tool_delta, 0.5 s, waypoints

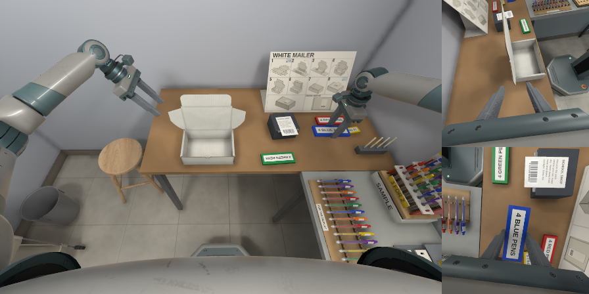R 492 642 521, 0 100 0, 1 0 100, 54. L -254 534 555, 53 85 1, 1 0 -100, 61. Base. Head -1 56. Camera 1536, 0 83 56, 100 0 0

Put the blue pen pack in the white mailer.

R688456500500499499491 L499500500 B500500500
